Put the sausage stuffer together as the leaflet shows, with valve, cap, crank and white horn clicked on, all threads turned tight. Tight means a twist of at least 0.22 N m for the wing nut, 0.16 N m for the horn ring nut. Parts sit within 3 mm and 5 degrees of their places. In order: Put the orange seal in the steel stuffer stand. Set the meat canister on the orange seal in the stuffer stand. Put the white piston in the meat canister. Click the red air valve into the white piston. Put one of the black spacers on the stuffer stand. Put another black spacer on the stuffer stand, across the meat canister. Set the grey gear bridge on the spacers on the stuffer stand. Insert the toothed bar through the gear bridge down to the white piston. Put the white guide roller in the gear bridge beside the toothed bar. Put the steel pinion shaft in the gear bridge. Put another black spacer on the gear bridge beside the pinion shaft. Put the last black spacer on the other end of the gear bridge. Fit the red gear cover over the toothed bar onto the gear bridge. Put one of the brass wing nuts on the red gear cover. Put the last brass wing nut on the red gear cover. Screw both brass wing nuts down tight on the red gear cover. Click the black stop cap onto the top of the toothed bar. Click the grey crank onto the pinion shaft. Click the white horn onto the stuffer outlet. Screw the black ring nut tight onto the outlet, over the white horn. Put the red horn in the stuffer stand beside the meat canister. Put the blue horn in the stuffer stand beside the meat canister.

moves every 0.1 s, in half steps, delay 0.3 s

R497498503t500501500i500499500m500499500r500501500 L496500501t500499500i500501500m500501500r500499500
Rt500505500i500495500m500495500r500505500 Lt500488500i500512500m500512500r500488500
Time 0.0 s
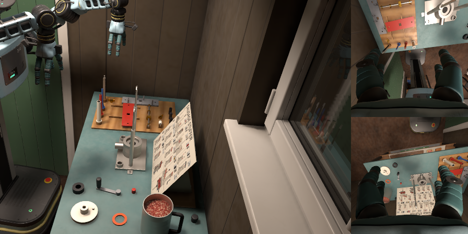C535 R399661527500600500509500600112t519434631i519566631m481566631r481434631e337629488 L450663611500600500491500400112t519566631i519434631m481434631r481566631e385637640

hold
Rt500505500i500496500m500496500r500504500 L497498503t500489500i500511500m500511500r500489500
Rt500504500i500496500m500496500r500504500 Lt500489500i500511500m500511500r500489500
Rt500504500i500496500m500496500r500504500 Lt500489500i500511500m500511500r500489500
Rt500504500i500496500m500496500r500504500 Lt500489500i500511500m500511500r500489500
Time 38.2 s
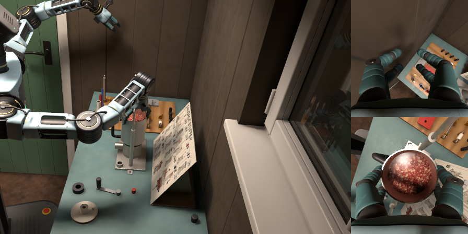C535 R480717552485596524585500553101t519442632i519559632m481558632r481442632e445682477 L436663678554571545565500424030t519523631i519477631m481477631r481523631e335654644

R496508496i504438492m504438491r504558493
R496508496i504438492m504438491r504558493
Ri504438492m504438491r504558493
Ri504438492m504438491r504558493
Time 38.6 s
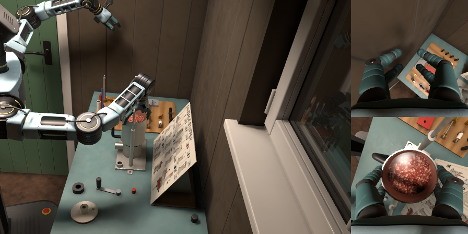C535 R480718552485596525585500552101t519442632i519559632m481558632r481442632e445682476 L436663678554571545565500424030t519523631i519477631m481477631r481523631e335654644

Ri504438492m504438491r504558494
Ri504438492m504438491r504558494
Ri504438492m504438491r504558494
R497498497t499534501i503446496m503446495r503550497
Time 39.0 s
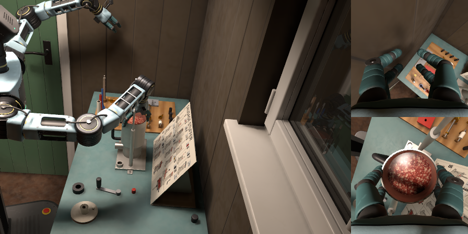C535 R480720552484596525585500552100t519442632i519559632m481558632r481442632e445683476 L436663678554571545565500424030t519523631i519477631m481477631r481523631e335654644

Rt499514502i501477503m501477503r501521503
Rt500499500i500501500m500501500r500499500
Rt500497500i500503500m500503500r500497500
Rt500496500i500504500m500504500r500496500
Rt500497501m500503501r500497501
hold
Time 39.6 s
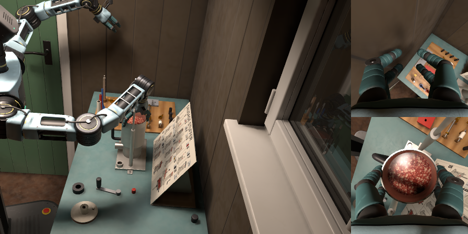C535 R480721552485596525585500552103t519441632i519560632m481559631r481441632e445684477 L436663678554571545565500424030t519523631i519477631m481477631r481523631e335654644

hold
hold
R497480497
R497458497
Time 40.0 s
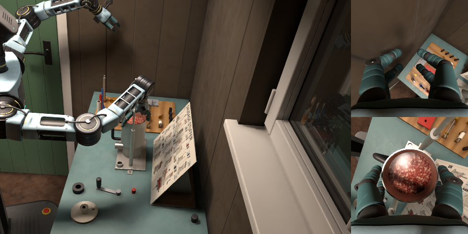C535 R480720552484595525585500552112t520436632i519564632m481564632r481436632e445684476 L436663677554571545565500424030t519523631i519477631m481477631r481523631e336654644

R497440497
R497436497t499499499i500501500m500501499r500499499
R497450497t499498499m500502499r500498499
Ri500501500
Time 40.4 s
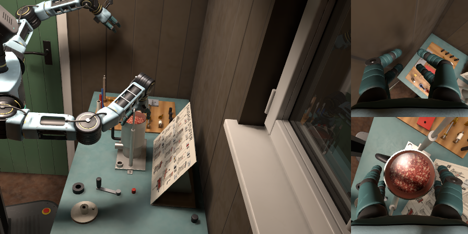C535 R480716552484595525585500552112t520437632i519564632m481564632r481436633e445682477 L436663677554571545565500424030t519523631i519477631m481477631r481523631e336654644

hold
Ri500501500
hold
hold
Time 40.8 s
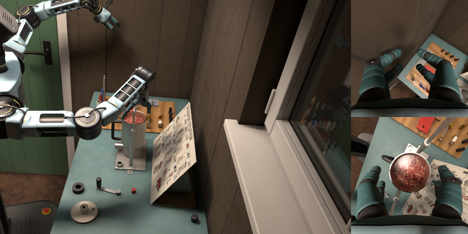C535 R480709552484595525585500552112t519435632i519565632m481565631r481435632e445678478 L436663678554571545565500424030t519523631i519477631m481477631r481523631e336654644

Rt500499500
hold
R500500497
R501500496
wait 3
R469492495494518503500t500510500i500490500m500491500r500509500 L501500499
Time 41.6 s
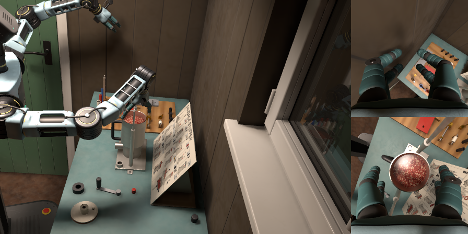C535 R480709552484595525585500552112t519434631i519566631m481566631r481435632e445678478 L436663678554571545565500424030t519523631i519477631m481477631r481523631e336654644

R436486491489540506500t500512500i500488500m500488500r500511500 L503502500
R414484480483562509500t500510499m500489500r500510499
R408488468480576512500t500510499i500491499m500489499r500509499 L499498499
R413494457480584514500t500511499i500490499m500489499r500510499
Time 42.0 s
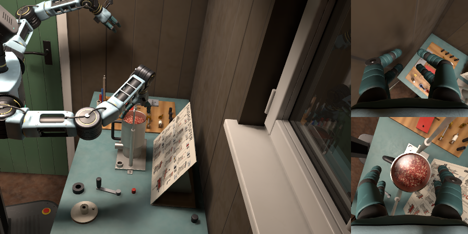C535 R478709551485596525588502548107t519439632i519562632m481562632r481439632e445678478 L436663678554571545565500424030t519523631i519477631m481477631r481523631e336654644

R422502451480588514500t500512500i500490500m500489500r500511500
R433506446480588514500t500512500i500489500m500488500r500511500
R440512441480590514500t500513500i500488500m500488500r500512500
R448514438482590513500t500512500i500489500m500488500r500511500
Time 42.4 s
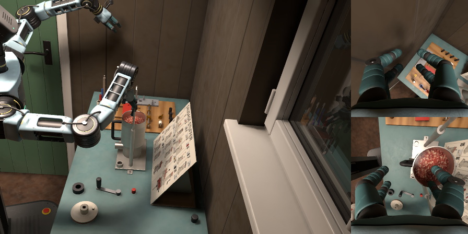C535 R464707547489597520599510507080t519453631i519549631m481548631r481451631e445679469 L436664678554571545564500424030t519523631i519477631m481477631r481523631e336654644

R453518437482590513500t500512500i500489500m500488500r500512500
R458520437483590511500t500511500i500488500m500488500r500512500
R463522435483590511500t500505500i500488500m500494500r500512500
R467524434483592509500t500504500i500494500m500495500r500505500
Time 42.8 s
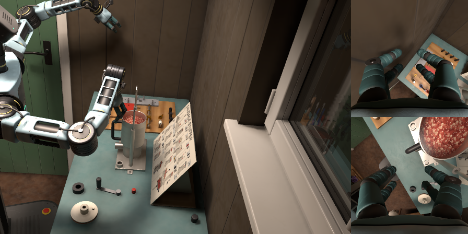C535 R455709537492599515589514456053t519468631i519537631m481535631r481464631e445680459 L437664678554571545564500424030t519523631i519477631m481477631r481523631e336654644

R470526434483592509500i500495500m500496500r500505500
R474528432485592507500t500508498i500490497m500489497r500510497
R475528434485590507500t500501500i500498500m500499500r500502500
R478528434486590506500i500499500m500500501
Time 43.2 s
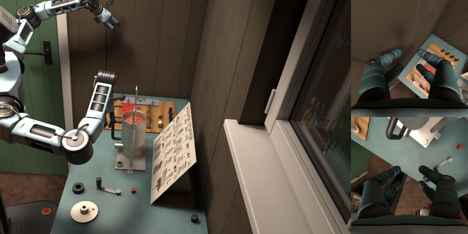C535 R449713527493599510554512417034t519476631i519526632m481526631r481475631e443681450 L437664678554571545564500424030t519523631i519477631m481477631r481523631e336654644

R481530434486590506500m500503501r500497501
R484532434486592506500i500501500e471498447
R485532435487592504500t500499500
R488532435487590504500
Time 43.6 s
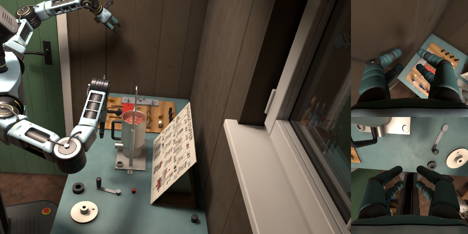C535 R445718516494600506504506400028t519478631i519522631m481522631r481478631e439683441 L437664678554571545564500424030t519523631i519477631m481477631r481523631e336654644

R488534435486590503500
R491536435486590503500
R492536436487590502500
R495536436487590502500
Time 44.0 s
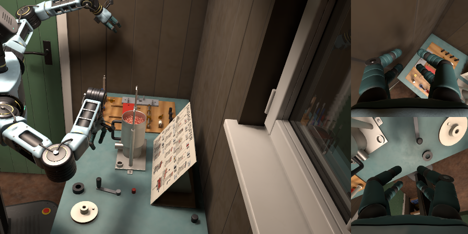C535 R443723505493600502453499412030t519477631i519523631m481523631r481477631e434683431 L437664678554571545564500424030t519523631i519477631m481477631r481523631e336654644

R497536438487592502500
R498538436486592500500
R499540438486590500500
R501540436487590499500
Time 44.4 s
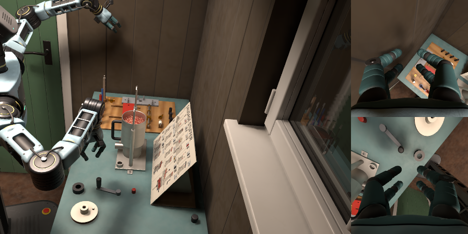C535 R442730495492600499415492447030t519477631i519523631m481523631r481477631e427683423 L437664678554571545564500424030t519523631i519477631m481477631r481523631e336654644

R502540438487590499500
R504540436487590499500
R504542436487590499500
R506544436487590499500
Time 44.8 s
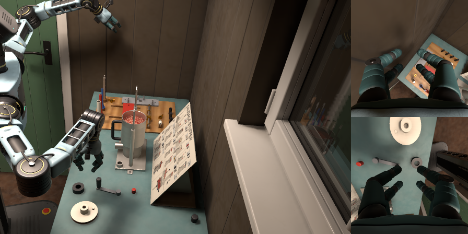C535 R442736484491599496400490498030t519477631i519523631m481523631r481477631e420683416 L437664678554571545564500424030t519523631i519477631m481477631r481523631e336654644

R508546435487592499500
R511546432486592500500
R511546432486590500500
R511544435486580500500
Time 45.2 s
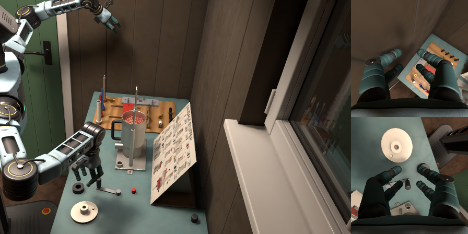C535 R443744474488599495413492549030t519477631i519523631m481523631r481477631e413682411 L437663678554571545564500424030t519523631i519477631m481477631r481523631e336653644

R511540440489568500500
R507526459493544499500
hold
R499502493499508499500
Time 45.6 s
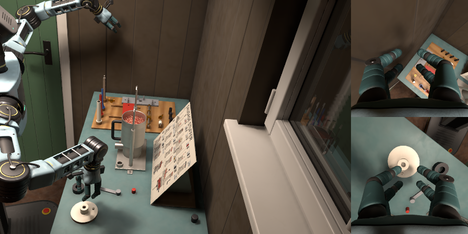C535 R446751463485599494447497585030t519477631i519523631m481523631r481477631e408681408 L437663678554571545564500424030t519523631i519477631m481477631r481523631e336653644

R499500499
hold
hold
hold
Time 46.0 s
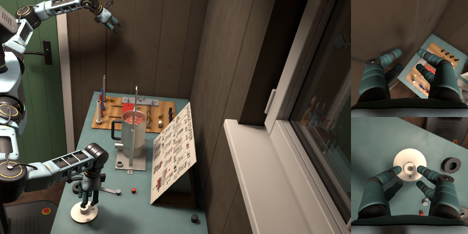C535 R446754459484599494460500592030t519477631i519523631m481523631r481477631e406681407 L437663678554571545565500424030t519523631i519477631m481477631r481523631e336653644

hold
R499498501 L499500501
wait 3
L499500499
hold
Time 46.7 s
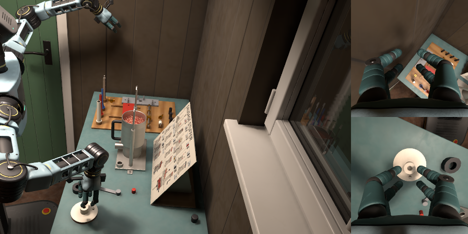C535 R446754460484599493460500592030t519477631i519523631m481523631r481477631e406681407 L437664678554571545565500424030t519523631i519477631m481477631r481523631e336653644

hold
R493522499500498500500
R489542497
R487552496499496501500
R489548494
R490542496
R491534497
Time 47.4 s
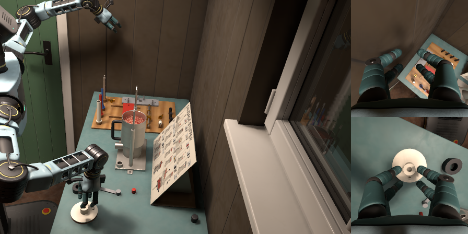C535 R446757459484598493460500592030t519477631i519523631m481523631r481477631e406681408 L437664678554571545565500424030t519523631i519477631m481477631r481523631e337654644

R494522497 L497498500
hold
hold
R497500500
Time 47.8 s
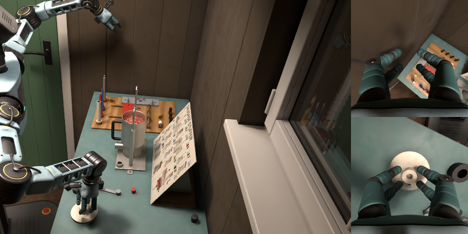C535 R444764459483598493459500591030t519477631i519523631m481523631r481477631e407683408 L437664678554571545565500424030t519523631i519477631m481477631r481523631e337654644

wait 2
Rt500505500i500496500m500495500r500505500
hold
R500500500t500505500i500496500m500495500r500505500
Rt500505500i500496500m500495500r500505500
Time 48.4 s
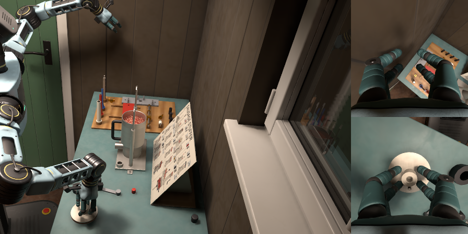C535 R444766459484598493459500591030t519477631i519523631m481523631r481477631e407683408 L437664678554571545565500424030t519523631i519477631m481477631r481523631e337653644

Rt500505500i500496500m500495500r500505500
Rt500505500i500496500m500495500r500505500
Rt500505500i500496500m500495500r500505500
Rt500505500i500496500m500495500r500505500
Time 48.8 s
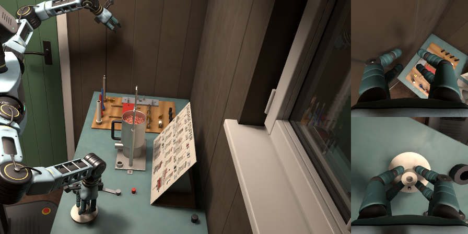C535 R444766459484598493459500591020t519483631i519518631m481518631r481482631e407683408 L437664678554571545565500424030t519523631i519477631m481477631r481523631e337653644

Rt500505500i500496500m500495500r500505500
Rt500506500i500495500m500494500r500506500
Rt500506500i500495500m500494500r500506500
Rt500506499i500494500m500493499r500507499
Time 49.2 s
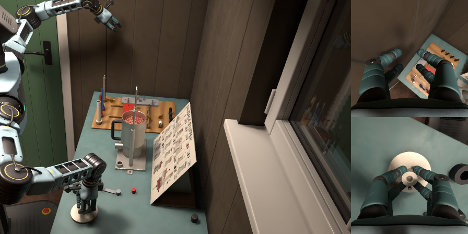C535 R444766459484598493459500591010t519488631i519514631m481513631r481487631e407683408 L437664678554571545565500424030t519523631i519477631m481477631r481523631e337653644

Ri500494500m500492499
Ri500493499
Rt499505498i500494498m500493497r500507497
Rt499509496i500489495m500487494r500513495
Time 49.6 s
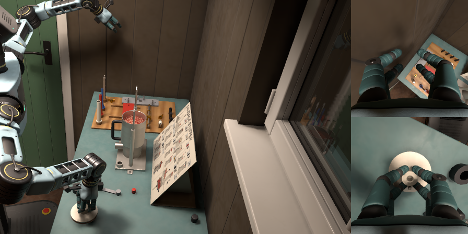C535 R444766459484598493459500591004t519492632i519512632m481511633r481490633e407683408 L437664678554571545565500424030t519523631i519477631m481477631r481523631e337653644

Rt499513494i500484492m500483491r500518492
R499500499i500483492m500481491r500519491
R499494499
R499484499
R499470499
R497456500
R497456500
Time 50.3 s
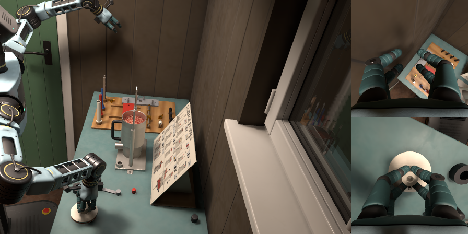C535 R444766459484598493459500591000t519494631i519509632m481510632r481492632e407683408 L437664678554571545565500424030t519523631i519477631m481477631r481523631e337653644

R497470500
hold
hold
hold
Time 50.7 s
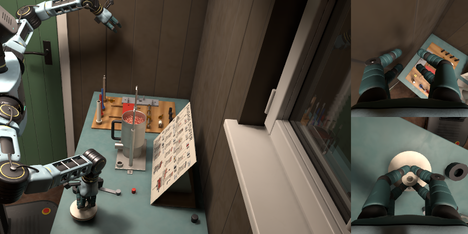C535 R444760459484598493459500591000t519494631i519509632m481509632r481492632e406681407 L437664678554571545565500424030t519523631i519477631m481477631r481523631e337653644

R503478528503480497500 L494498497
R508458558506458497500 L491496494
R511436586510432496500
R511426603510418496500e564514535
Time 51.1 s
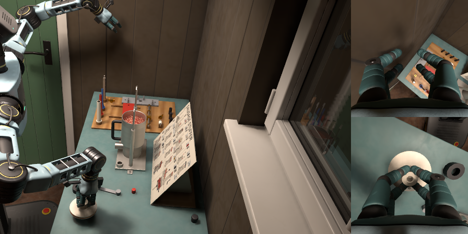C535 R444758459484598493459500591000t519494631i519509632m481509632r481492632e405681407 L437664678554571545565500424030t519523631i519477631m481477631r481523631e337653644

R510420607511410497500 L496498499
R511418606510408496500
R510418602510406498500
R509420599510406498500
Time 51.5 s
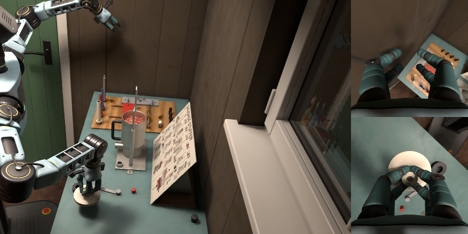C535 R446750471488599493432497574000t520494631i519509632m481509632r481493632e412683411 L436663677554571545565500424030t519523631i519477631m481477631r481523631e336654644

R511424595508406500500 L497498500
R512426593507406499500
R514430589507406499500e562486580
R515432588507406499500e555478576
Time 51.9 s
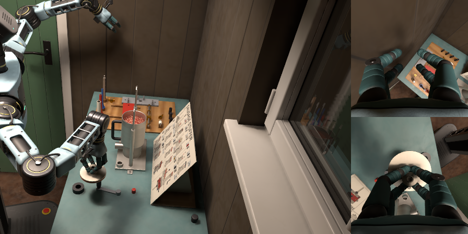C535 R448736488493600493404496528000t520495631i519509632m481509632r481493632e424684420 L436663677554571545565500424030t519523631i519477631m481477631r481523631e336654644

R516436583507406499500e547478577
R516438580507404499500e542472575
R519440578506404497500e533462572
R521444573504404499500e528454569
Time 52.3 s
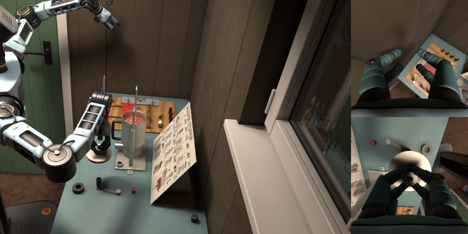C535 R450725503497600494404496474000t520495631i519509632m481509632r481493632e435683433 L436663678554571545565500424030t519523631i519477631m481477631r481523631e336654644

R523446570504406499500e522452566
R526450568504406499500e518460565
R526454565506406497500e512458559
R529458562506404497500e508460555
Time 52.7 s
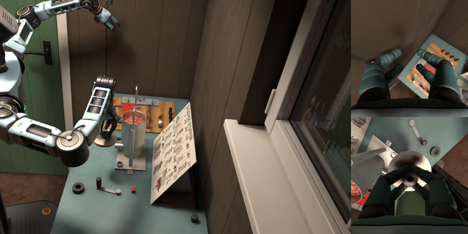C535 R454715517500600496432497427000t520495631i519509632m481509632r481493632e441677445 L436663678554571545565500424030t519523631i519477631m481477631r481523631e336654644

R529460559504404496500e506466557
R532464556504404496500
R533468552504406496500
R536472549504406496500
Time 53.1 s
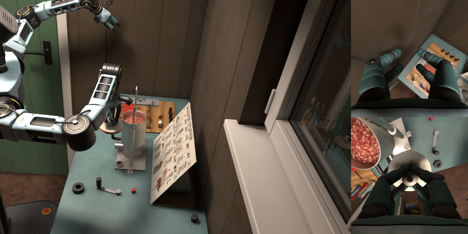C535 R458707529501600499480499402000t520495631i519509632m481509632r481493632e443670456 L436663678554571545565500424030t519523631i519477631m481477631r481523631e336654644

R537476545504406496500
R539480543504406496500
R539486541504406496500
R540492536506406494500
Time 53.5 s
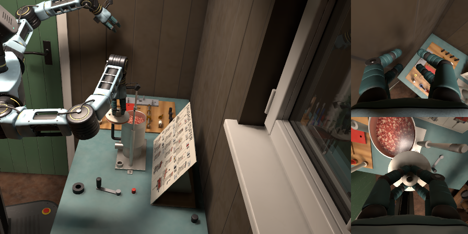C535 R464702538503600501534500406000t520495631i519509632m481509632r481493632e444666466 L436663678554571545565500424030t519523631i519477631m481477631r481523631e336654644

R541498532506404494500
R541506526506404494500
R541514521506406494500
R536526515508412494500
